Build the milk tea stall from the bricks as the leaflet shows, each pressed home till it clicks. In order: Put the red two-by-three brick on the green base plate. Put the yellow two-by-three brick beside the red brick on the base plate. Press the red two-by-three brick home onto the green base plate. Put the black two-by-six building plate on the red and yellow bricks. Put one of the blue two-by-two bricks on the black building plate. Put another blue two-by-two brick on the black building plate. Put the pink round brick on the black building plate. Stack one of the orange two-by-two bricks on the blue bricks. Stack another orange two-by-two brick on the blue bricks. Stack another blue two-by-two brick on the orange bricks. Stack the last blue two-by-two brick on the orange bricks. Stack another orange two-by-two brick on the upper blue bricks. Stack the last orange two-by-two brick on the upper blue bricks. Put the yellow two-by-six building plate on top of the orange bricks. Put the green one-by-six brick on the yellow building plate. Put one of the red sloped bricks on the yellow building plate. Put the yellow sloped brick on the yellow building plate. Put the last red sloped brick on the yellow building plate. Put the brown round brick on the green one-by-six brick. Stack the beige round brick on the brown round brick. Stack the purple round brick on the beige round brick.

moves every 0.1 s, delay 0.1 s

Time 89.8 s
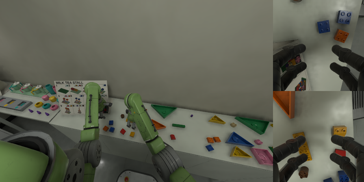C544 R498654329500600500463500407043t518471646i518530646m482529646r482471646e536615264 L440647344500600500484500401044t518530646i518470646m482470646r482530646e455607270

B500544501
B500541501
B500538500
B500535500
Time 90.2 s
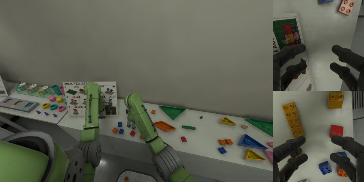C544 R498654329500600500463500407043t518471646i518530646m482529646r482471646e535615264 L440647344500600500484500401044t518530646i518470646m482470646r482530646e454607270

B500532500
B500529500
B500526500
B500523500
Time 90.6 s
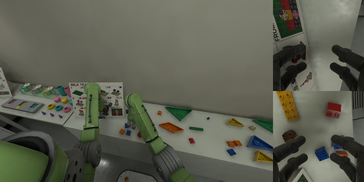C544 R498654329500600500463500407043t518471646i518530646m482529646r482471646e535615264 L440647344500600500484500401044t518530646i518470646m482470646r482530646e454607270

B500520500
B500516500
B500512501
B500508500
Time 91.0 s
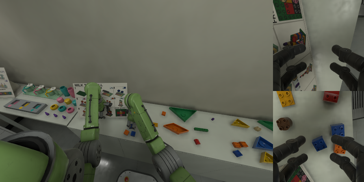C544 R498654329500600500463500407043t518471646i518530646m482529646r482471646e534615264 L441647344500600500484500401044t518530646i518470646m482470646r482530646e453607270

B500505500
hold
hold
R498502501500505500500
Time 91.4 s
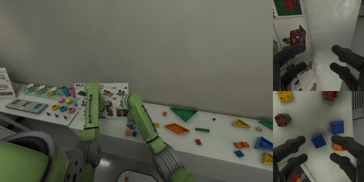C544 R498654329500600500463500407043t518471646i518530646m482529646r482471646e533615264 L440647344500600500484500401044t518530646i518470646m482470646r482530646e452607270

R495504504500511500500e496500506
R493505506500517500500e495499506
R493505506500522500500
R493506506500527500500
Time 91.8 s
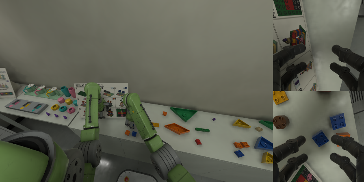C544 R495656331500600500446500416043t518471646i518530646m482529646r482471646e531615266 L440647344500600500484500401044t518530646i518470646m482470646r482530646e452607270

R493507507501529501500
R494507507501528501500
R494505505500524501500
R495504504500519500500
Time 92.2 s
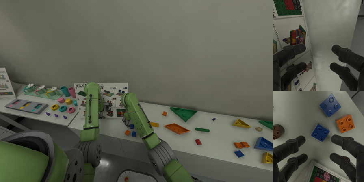C544 R492659335500600500417500444043t518471646i518530646m482529646r482471646e529618270 L440647344500600500484500401044t518530646i518470646m482470646r482530646e452607270

R496504504501515500500
R496503503501510500500
R497501502500506501500
R499501500
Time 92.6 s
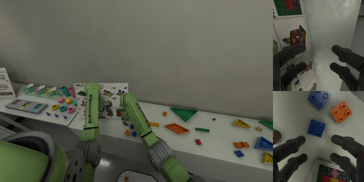C544 R490661336500600500408500461043t518471646i518530646m482529646r482471646e528619272 L440647344500600500484500401044t518530646i518470646m482470646r482530646e452607270

hold
hold
hold
R503501498501506500500
R506503496501513499500
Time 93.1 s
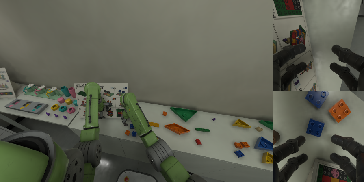C544 R489661337499600500407499463043t518471646i518530646m482529646r482471646e527619272 L440647344500600500484500401044t518530646i518470646m482470646r482530646e452607270

R508505496500515499500
R507505496500515500500
R507504496500515500500
R507505496500514500500
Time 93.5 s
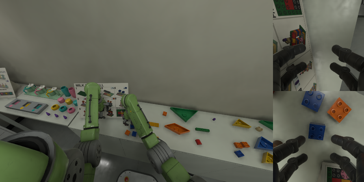C544 R492663336500600500402500482043t518471646i518530646m482529646r482471646e529622271 L440647344500600500484500401044t518530646i518470646m482470646r482530646e452607270

R505509497500509500500
R502512498
R501511499
R500508500
